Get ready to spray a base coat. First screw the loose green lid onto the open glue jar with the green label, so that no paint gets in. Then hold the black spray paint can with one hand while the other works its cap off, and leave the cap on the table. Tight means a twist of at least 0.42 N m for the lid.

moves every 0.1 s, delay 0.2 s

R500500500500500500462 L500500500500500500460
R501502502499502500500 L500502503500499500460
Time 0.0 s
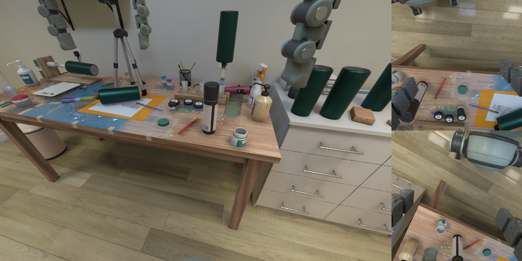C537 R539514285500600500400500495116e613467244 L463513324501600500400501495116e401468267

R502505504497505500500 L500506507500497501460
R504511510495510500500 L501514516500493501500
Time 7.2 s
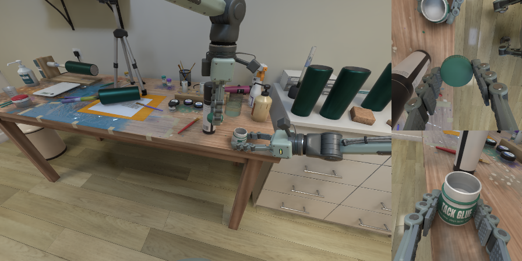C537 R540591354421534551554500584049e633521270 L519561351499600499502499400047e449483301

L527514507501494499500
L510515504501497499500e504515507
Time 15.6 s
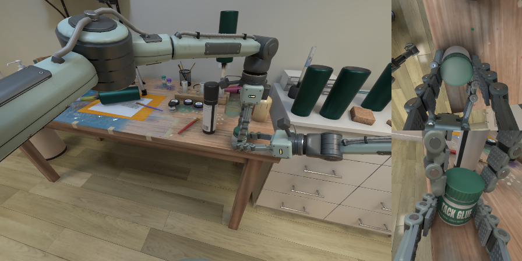C537 R540591354421534550554500584049e633521270 L540578355500600500520500598048e467513311

L499500500499531500500e499500500
L500500500499539501500
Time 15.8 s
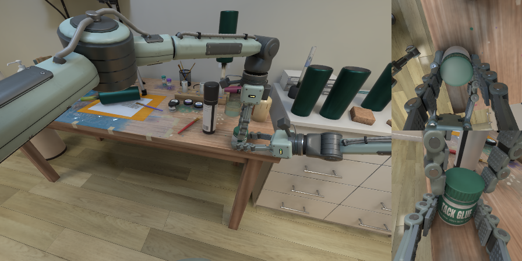C537 R540591354421534551554500584049e633521270 L540578355500600500527500596047e467514311

L500500500500542501500
L500500500500542500500
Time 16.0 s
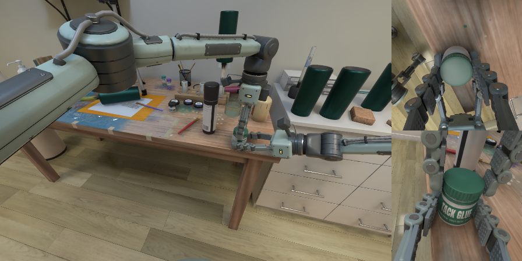C537 R540591354421534551554500584049e633521270 L540578355500600500548500588047e467514311

L500500500500539500500e499502501
L500500500500536500500
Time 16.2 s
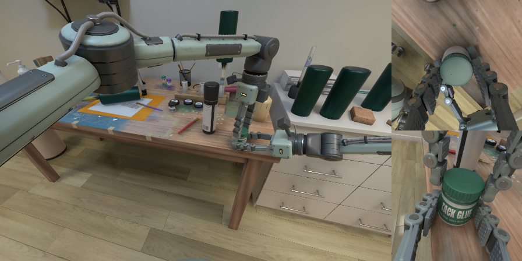C537 R540591354421534551554500584049e633521270 L540578355500600500573500568047e467515311

L500500500500528500500
L500500500500518501500
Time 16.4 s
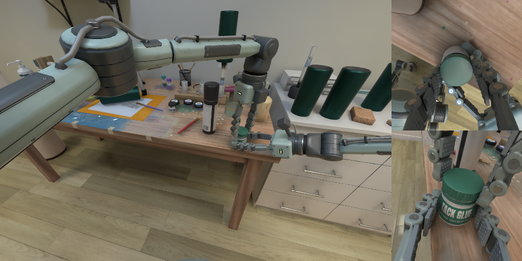C537 R540591355421534551554500584049e633521270 L540578355500600500590500543047e467515311

L500500500500509500500
L501500500500503500500
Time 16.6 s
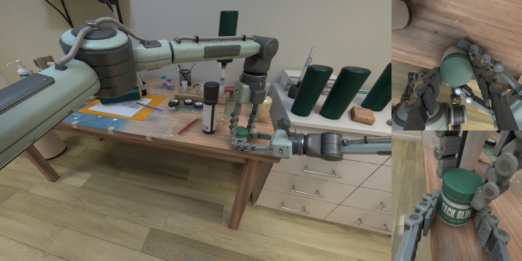C537 R540591355421534551554500584049e633521270 L540578355500600500598500522047e466516312

hold
hold
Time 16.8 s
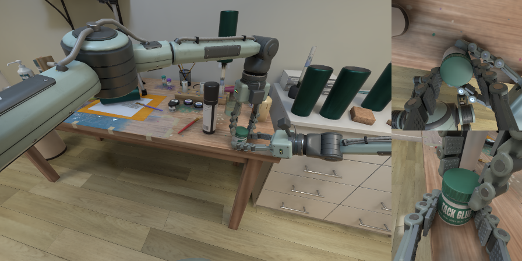C537 R540591355421534551554500584049e633521270 L540578355500600500599500514047e466516312

L500500500500513500500e501498500
L500500500500526500500
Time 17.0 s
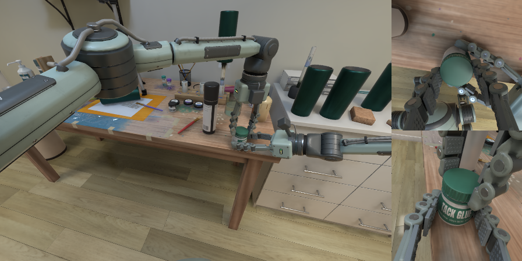C537 R540591355421534551554500584049e633521270 L540578355500600500599500514047e467516312

L500500500500535500500
L501500500500539501500e502502500
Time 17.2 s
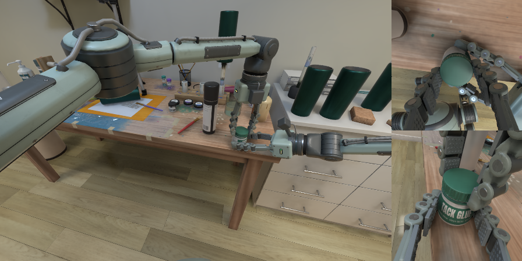C537 R541591355421534551554500584049e633521270 L540578355500600500600500506047e467516311

L501500500500533501500
L501500500500524500500
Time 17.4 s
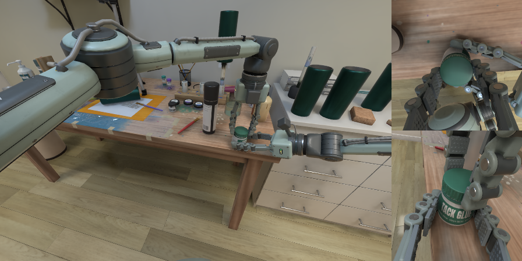C537 R541591355421534551554500584049e633521269 L540578355500600500598500481047e466517312

L500500500500513500500
hold
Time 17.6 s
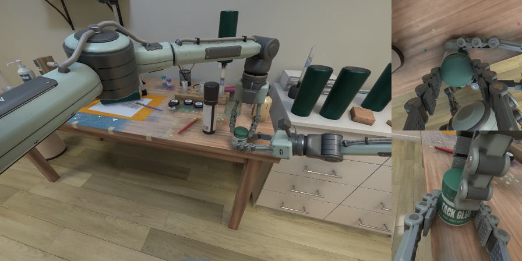C537 R541591354421534551555500584049e633521269 L540579355499600500590501457047e467517312

L500500500500503500500
hold
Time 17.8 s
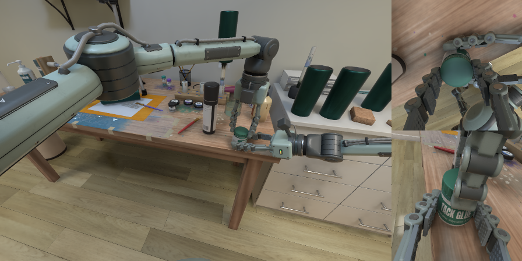C537 R541591354422534552555500583050e634522269 L540579355500600500586500449047e467518312

hold
L500500500500502500490
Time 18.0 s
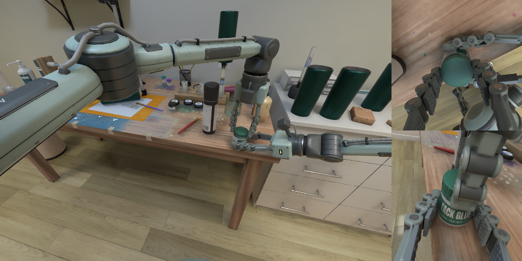C537 R541591354422534552555500583049e634522269 L540579355500600500585500448047e467518312

hold
hold
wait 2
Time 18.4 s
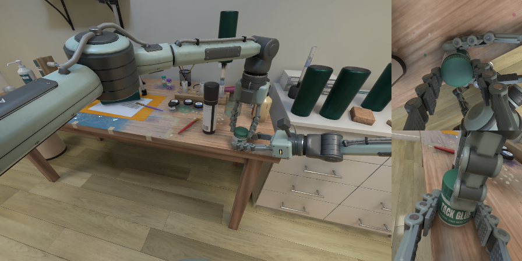C537 R541591354422534552555500583049e633522269 L540579355500600500585500448047e467518312

hold
hold
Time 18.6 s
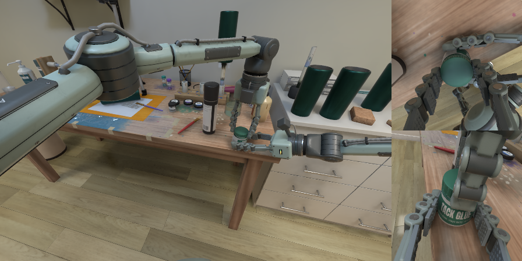C537 R541591354422534552555500583049e633522269 L540579355500600500585500448047e467518312

L500500500500505500500
L500500500500508500500
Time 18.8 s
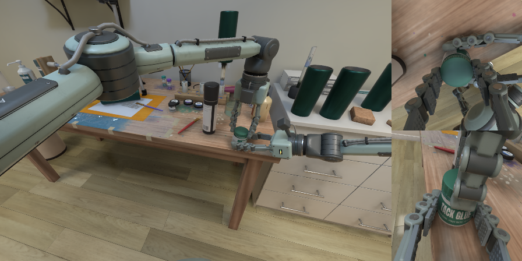C537 R541591354422534552555500583049e633522269 L540579355500600500585500448047e467518312

hold
hold
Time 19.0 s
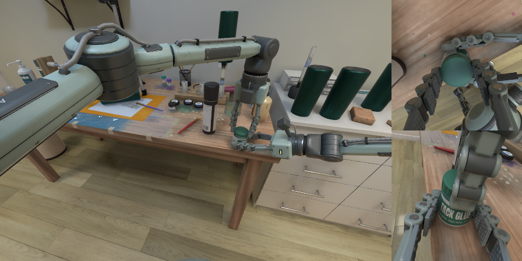C537 R540591355421534552555500584049e633522269 L540579355500600500583500445047e467518312

L499500500500501500500
hold
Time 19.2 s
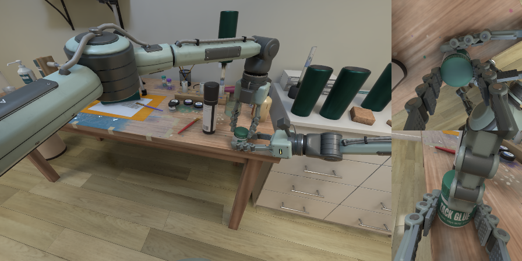C537 R540591355421534551554500584049e633521270 L540579355500600500582500442047e467518312

L500500500500501500514
hold
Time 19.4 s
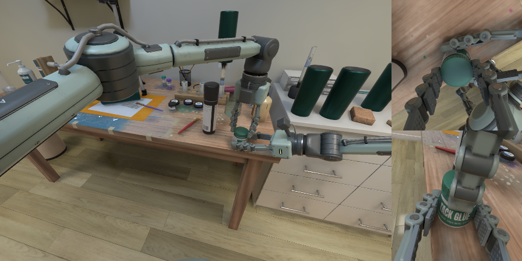C537 R540591355421534551554500584049e633521270 L540579355500600500582500442047e467518312

hold
hold
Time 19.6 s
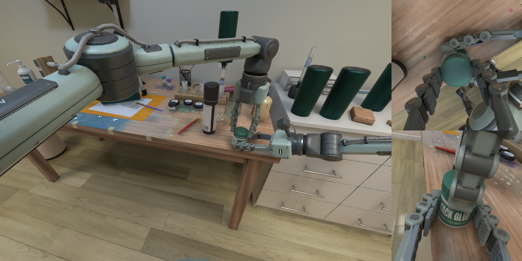C537 R540591355421534551554500584049e633521270 L540579355500600500582500442047e467518312

L500500500
hold
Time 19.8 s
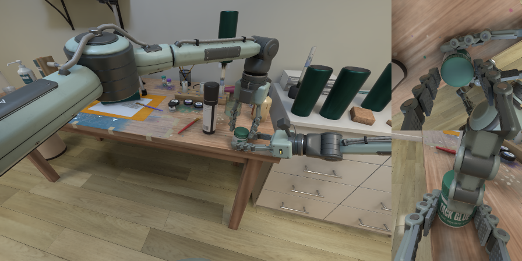C537 R540591354421534551554500584049e633521270 L540579355500600500581500442059e467518312

L500500500500498500500
L500500500500488500500
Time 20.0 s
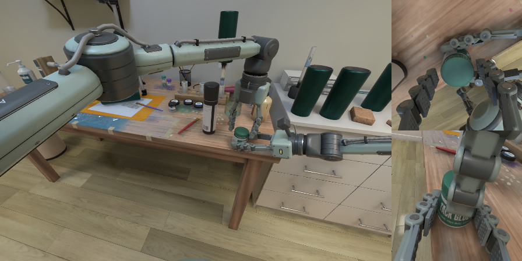C537 R540591354421534550554500584049e633521270 L540579355500600500581500442061e467518312

L500500500500477500500e501496499
L500500500500466500500
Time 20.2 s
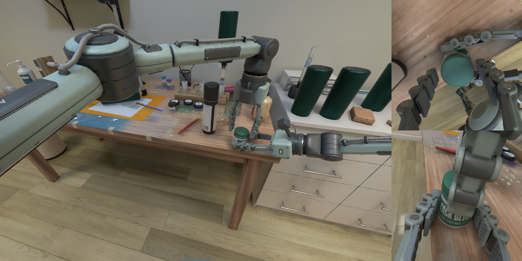C537 R540591354421534550554500584049e633521270 L540579355500600500583500445061e467518312

L500500500500457500500
L500501500500453499500e501496500
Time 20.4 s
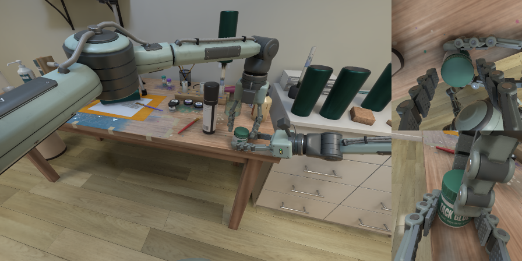C537 R540591354421534550554500584049e633521270 L540578355500600500593500464061e467517312

L500500500501453499500
L499499500501454500500
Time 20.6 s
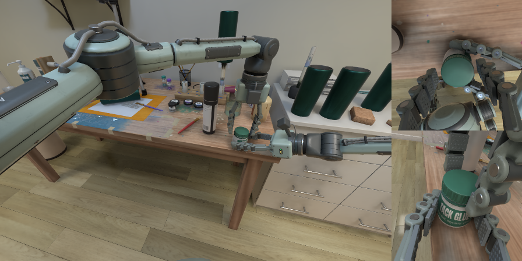C537 R540591354421534550554500584049e633521270 L540579355500600500600500498061e467517312

L500500500500456500500e502497499
L500501500500464500500
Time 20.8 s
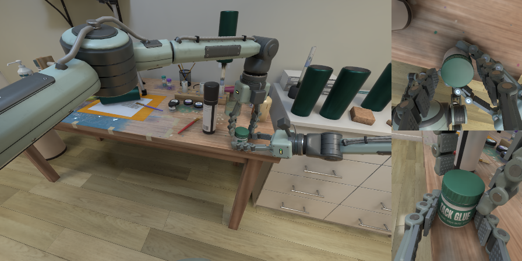C537 R540591354421534550554500584049e633521270 L540578355500600500594500533061e467516311

L500500500500475500500
L500500500500487500500
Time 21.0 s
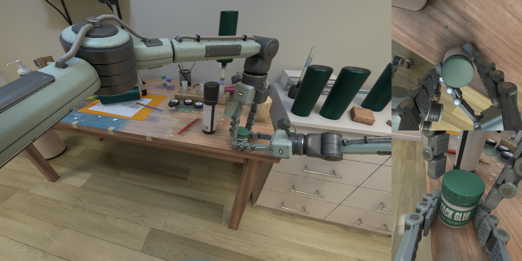C537 R540591354421534550554500584049e633521270 L540579355500600500579500561061e467515311

hold
hold
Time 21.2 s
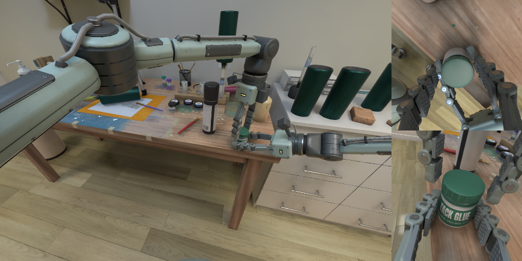C537 R540591354421534550554500584049e633521270 L540579355500600500569500573061e467515311

L500500500500500500483
hold
hold
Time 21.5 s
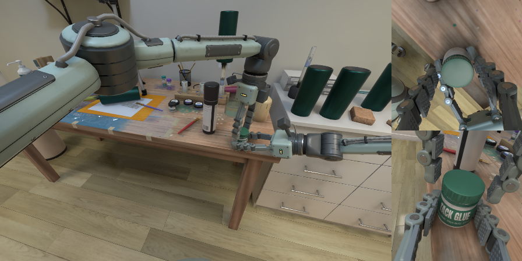C537 R540591354421534550554500584049e633521270 L540579355500600500568500574061e467515311

hold
hold
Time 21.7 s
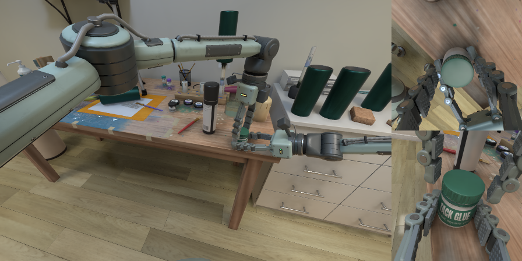C537 R540591354421534550554500584049e633521270 L540579355500600500567500574060e467515311

hold
L500500500500502500500
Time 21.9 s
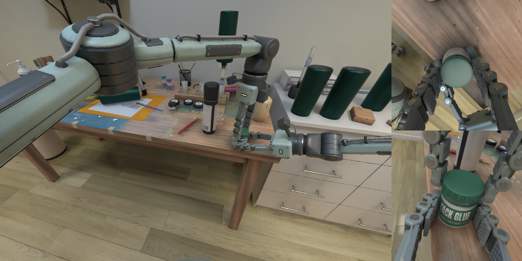C537 R540591354421534550554500584049e633521270 L540579355500600500567500574047e467515311

L500500500500513500495
L500500500500525500500e499499500
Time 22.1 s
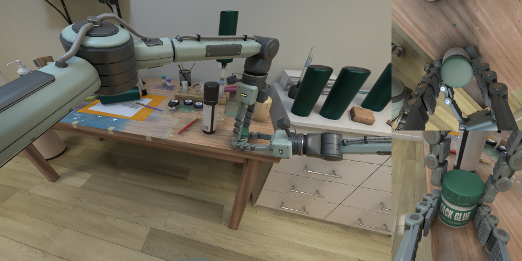C537 R540591354421534550554500584049e633521270 L540579355500600500568500574047e467515311

L499501500500535500500
L500501499499540501500
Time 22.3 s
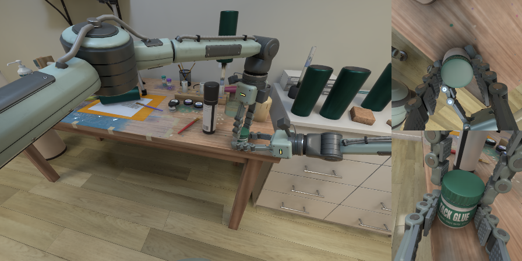C537 R540591354421534551554500584048e633521270 L540578355500600500577500564047e467515311

L500501498499535501500
L500501498500524500500
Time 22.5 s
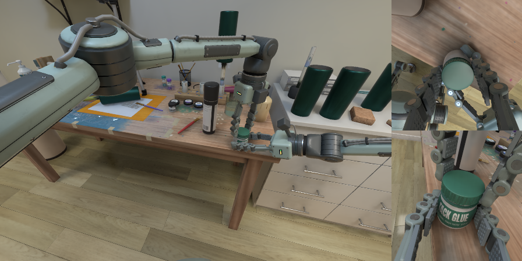C537 R540591354421534552555500584048e634522269 L540579355500600500591499542048e467515311

L499500499500513500500
hold
